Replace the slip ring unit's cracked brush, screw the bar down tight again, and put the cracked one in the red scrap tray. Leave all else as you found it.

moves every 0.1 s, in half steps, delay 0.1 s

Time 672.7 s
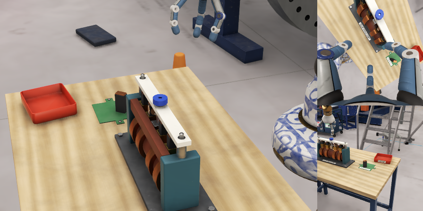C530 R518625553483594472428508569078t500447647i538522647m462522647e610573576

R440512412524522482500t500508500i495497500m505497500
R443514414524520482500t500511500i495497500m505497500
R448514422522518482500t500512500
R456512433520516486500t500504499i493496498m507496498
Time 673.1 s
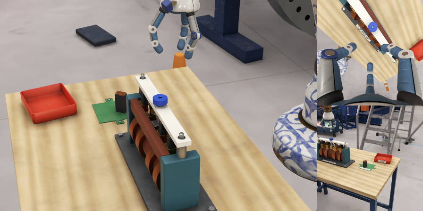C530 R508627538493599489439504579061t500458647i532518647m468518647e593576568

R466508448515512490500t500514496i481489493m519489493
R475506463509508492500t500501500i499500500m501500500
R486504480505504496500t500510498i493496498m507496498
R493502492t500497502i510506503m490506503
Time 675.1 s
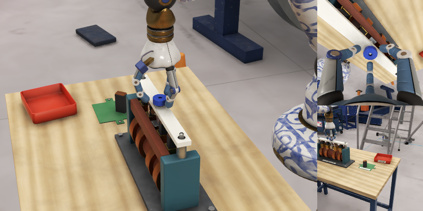C530 R500653527500600500446500584052t500466647i530517647m470517647e576586555

R500508500
hold
Ri499500500m501500500
Rt500506500i494497500m506497500
Rt500511500i489494500m511494500
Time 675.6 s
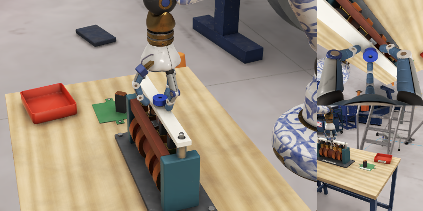C530 R500655527500600500446500584051t500467646i529517647m471517647e576587555

Rt500509500i492496500m508496500
Rt500505499i493496498m507496498
Rt500509496i487492493m513493493
Rt500514493i480488489m520489489
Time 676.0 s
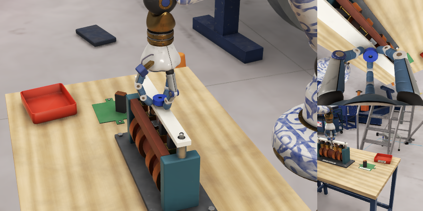C530 R500655526500600500446500584034t500476646i522513647m478511647e576587555

Rt500512495i482490491m517493492
Rt500510496i484491493m513495495
Rt500508497i486492494m511497496
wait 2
R500500500500484500500
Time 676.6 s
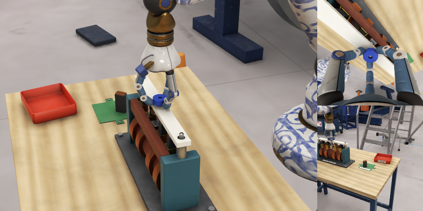C530 R500655526500600500446500584031t500477645i521512646m480510645e576587555

R500498500500458500500
R499498502500428500500
R500498500502404501500
R500498500502392501500t500510496i485490492m514495494
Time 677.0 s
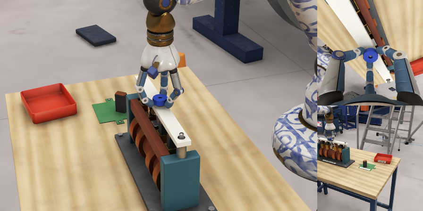C530 R500655526500600500418500558031t500477645i521512646m480510645e576586556

R500498500501390498500t500512495i483489491m516494493
R500498500501388498500t500513494i481488489m518493491
R500498500500388500500i481487489
R502498501500388500500t500511495i486483491m516496493
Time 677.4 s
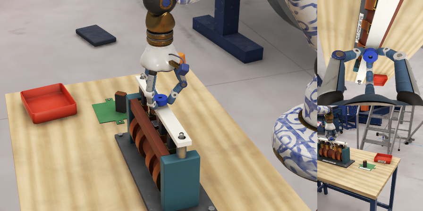C530 R500655527500600500402500481030t500477645i519516646m480510645e575586559

R503498499501388498500t500513494i485483490m517494492
R503498499503388499500i484483490
R503498499503386499500i484483490
R504498500501388498500
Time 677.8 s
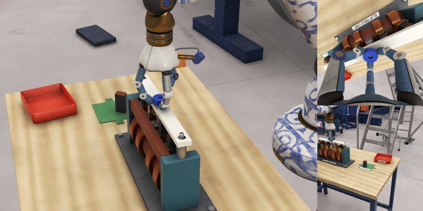C530 R499654526500600500446500416030t500477645i520514646m481511645e573587562

R504498500501388498500
R503498502500388500500
R503498502502388501500i485482490
R503498502503388499500
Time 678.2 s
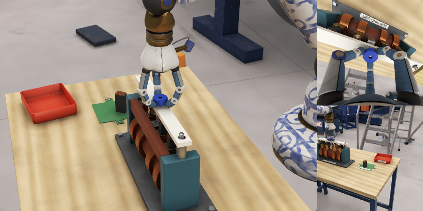C530 R499654526500600499535500406030t500477645i520513646m481511645e572587565

R503498502503388499500
R502498504501388498500
R503498506501388498500i483486490m515494493
R501498505502388501500t500507497i492492496m507497497
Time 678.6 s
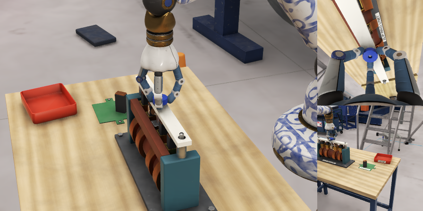C530 R500654526500600500588500452030t500476645i521512646m482511645e570588567

R501498505502390501500t500501500i500500501m500500501
R500498504500416500500t500499500i501500500m499501500
R500498504500460500500t500499500i502500500m499501500
Rt500498499i502500499m499502499
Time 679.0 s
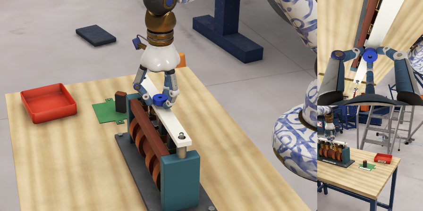C530 R500654526500600500598500518034t500475646i522514646m479511646e569589570

Rt500497500i503501500m499502499
R499500502t500497500i503502500
Rt500499500m500502499
R500500500500530500500
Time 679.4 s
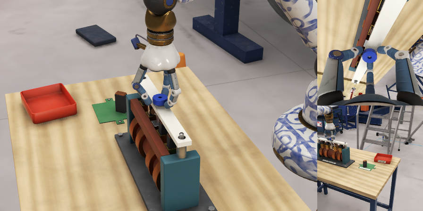C530 R500654527500600500598500518040t500471646i525515646m477514645e569588571

R500498500500574500500
R500498500500604500500
R500498500498614499500t500499500i501500500m498500501
R500498500499614502500
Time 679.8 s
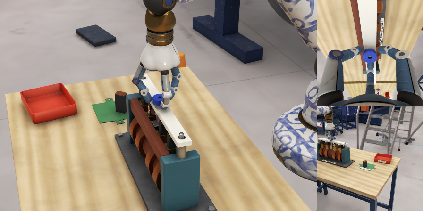C530 R500654527500600500593500464041t500472646i525515646m477515645e570588569

R500498500499614502500m498500501
R501498498500614500500t500499501m498501501
R500498500498614499500t500498501m498501501
R500500500499614502500
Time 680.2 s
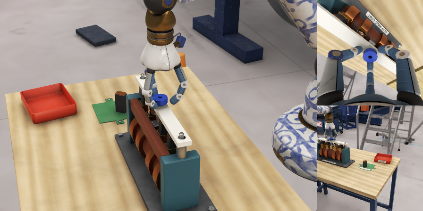C530 R500654526500600500536500407043t500470646i526515646m475515646e572587565

R500500500499616502500i501500500
R500498500500616500500m499500500
R500498500498614499500
R500500500498614499500
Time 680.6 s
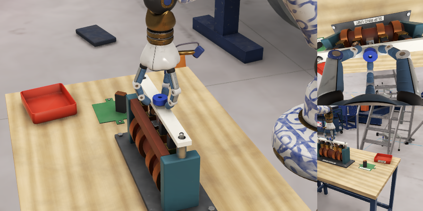C530 R500654526500600500446500416046t500469646i527515646m474515647e573587562

R500500500499614502500
R500498500499614502500
R502498501500614500500
R500498500498614499500
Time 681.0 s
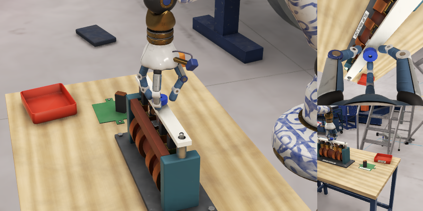C530 R500653526500600500404500473046t500469646i527515646m473515647e575586559

R499500502499614502500
R500500500499614502500
R500498500500614500500
R500498500498616499500
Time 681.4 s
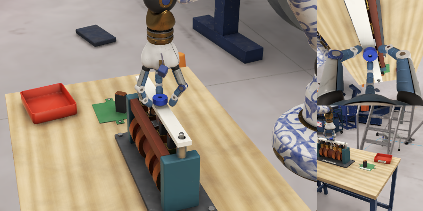C530 R500653526500600500422500562046t500469646i527515646m473515647e576587555

R500500500499614502500
R502500501499614502500
R500500500499614502500
R500500500500614500500
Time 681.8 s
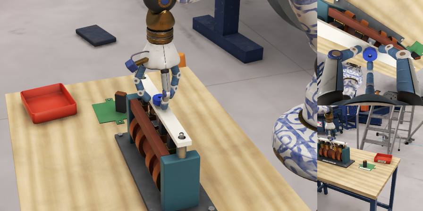C530 R500653526500600500483500599046t500469646i527515646m473515647e577587553

R500498500500614500500
R500498500499616502500t500506500i495498500m505497500
R500500500499614502500t500510500i491495500m509495500
R501500498498586499500t500504499i495497499m506497498
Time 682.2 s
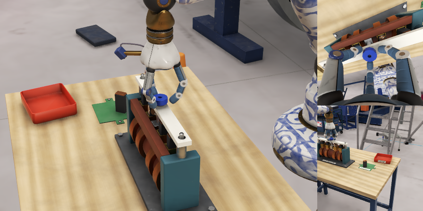C530 R500653526500600500562500579040t500472647i525514646m476514647e578587550

R500500500500540500500t500499500i499500500m501499500
R501500503500510500500t500504499i496498499m504497499
Rt500511496i488493495m512493495
Rt500514495i486491494m515491493
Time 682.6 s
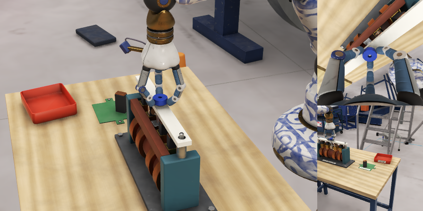C530 R500653526500600500582500558033t500475647i521512646m479512646e578588549

R500500500500470500500i487492494
R500498500500426500500m514491493
R500498500500396500500i487492494
R500498500502386501500t500514495i485491493m516490492
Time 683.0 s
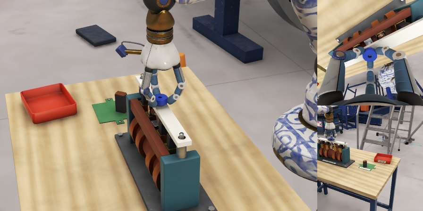C530 R500653526500600500557500582030t500476646i520512646m480512646e578587550

R500498500502384501500t500516493i483490491m518489490
R500498500501384498500i482489490m520488489
R502498501501386498500t500516493
R502498501500386500500
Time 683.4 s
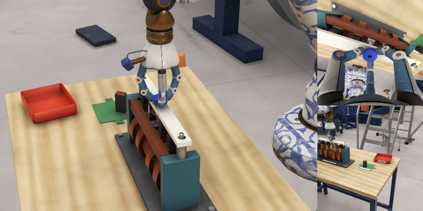C530 R500653526500600500477500597030t500477646i519512646m480512646e577587553

R502498501500384500500
R500498500501384498500
R502498501503386499500
R502498501500386500500
